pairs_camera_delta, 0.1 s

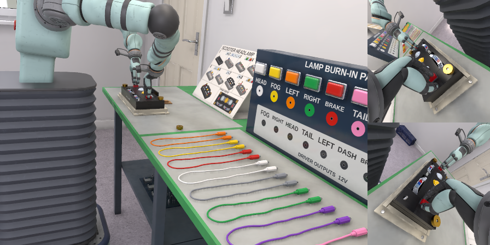R -148 -112 1301, -7 95 31, -33 -32 89, 7, tips 12 30 104, 18 49 105, 3 51 105. L -234 -193 1500, -7 95 31, -37 -31 87, 19, tips 13 -23 104, 17 -54 105, 4 -54 104. Base. Camera 381, 7 -95 -31

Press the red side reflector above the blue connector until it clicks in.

R: position x=+0 y=+0 z=+0 rotation rx=-0.1 ry=+0.0 rz=+0.1 grip=-7 thumb thumb_x=+4 thumb_y=+16 thumb_z=-6 index index_x=-1 index_y=-13 index_z=-5 middle middle_x=+0 middle_y=-5 middle_z=-2 | L: position x=-1 y=+10 z=+3 rotation rx=+0.2 ry=+0.0 rz=+0.1 grip=+1 thumb thumb_x=+0 thumb_y=+0 thumb_z=+0 index index_x=+1 index_y=-2 index_z=+0 middle middle_x=+0 middle_y=-1 middle_z=+1 | base forward=+0 left=+0 turn_left=+0.0
